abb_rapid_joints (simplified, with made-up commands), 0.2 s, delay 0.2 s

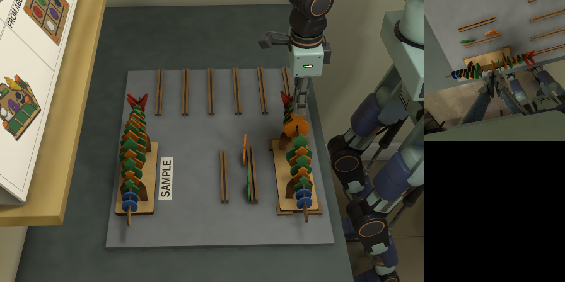R joints -48 19 -20 115 10 48 26, 389 213 213, -2 0 -100, -8 -100 0, 3. Torso joints 403. Base. Camera 672 1150 1097, -6 -69 -72, -99 10 -1
MoveAbsJ [-47.6,19.4,-20.3,115.0,9.9,48.4,26.3], v10, fine, tool0;
g_MoveTo 2.8;
Set_torso [402.6];
Set_base [0.0,0.0,0.0];

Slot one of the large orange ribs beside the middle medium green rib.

MoveAbsJ [-47.2,20.4,-19.9,115.7,10.5,46.7,25.7], v40, fine, tool0;
g_MoveTo 0.0;
